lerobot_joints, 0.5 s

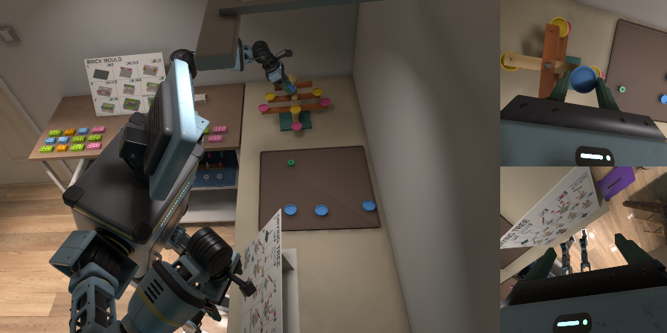R joints 143 42 -87 104 -63 106 -114, 431 -198 403, 0 0 -100, 0 -100 0, 110. L joints 91 127 -75 94 -70 57 -13, 240 754 256, 45 17 -88, 35 -94 0, 47. Torso joints 430. Base. Camera 727 -471 1274, -35 56 -75, 91 39 -12
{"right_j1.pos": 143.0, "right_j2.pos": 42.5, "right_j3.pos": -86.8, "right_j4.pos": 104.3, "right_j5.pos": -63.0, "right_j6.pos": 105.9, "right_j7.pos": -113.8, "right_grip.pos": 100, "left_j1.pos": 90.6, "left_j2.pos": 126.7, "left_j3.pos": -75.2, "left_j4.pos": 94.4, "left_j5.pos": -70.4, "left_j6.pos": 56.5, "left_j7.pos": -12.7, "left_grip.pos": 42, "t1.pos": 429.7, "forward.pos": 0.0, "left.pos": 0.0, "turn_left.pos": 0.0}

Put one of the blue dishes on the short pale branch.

{"right_j1.pos": 143.0, "right_j2.pos": 42.5, "right_j3.pos": -86.8, "right_j4.pos": 104.2, "right_j5.pos": -63.0, "right_j6.pos": 105.9, "right_j7.pos": -113.8, "right_grip.pos": 100, "left_j1.pos": 89.7, "left_j2.pos": 123.3, "left_j3.pos": -76.0, "left_j4.pos": 91.5, "left_j5.pos": -71.0, "left_j6.pos": 54.8, "left_j7.pos": -12.6, "left_grip.pos": 35, "t1.pos": 429.7, "forward.pos": 0.0, "left.pos": 0.0, "turn_left.pos": 0.0}
